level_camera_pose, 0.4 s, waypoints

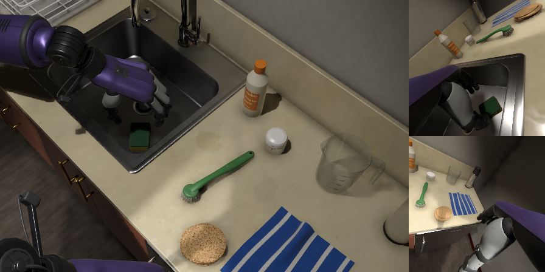R -106 892 183, 0 100 0, 100 0 0, 168, tips 26 -18 216, 37 182 218, 7 183 219, -22 184 213, -49 181 180. L -184 1162 798, 2 100 0, -100 2 -1, 100, tips 26 -19 217, 37 -145 219, 7 -145 219, -22 -146 213, -48 -149 191. Camera 2021, 2 84 54, 100 -2 0
R473723296500600500600500500168t500500500i500500500m500500500r500500500l500500500 L454790449502600500400502499100t500500500i500500500m500500500r500500500l500500500

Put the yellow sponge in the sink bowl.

R474723296500600500600500500168 L453765448500600500400500500100
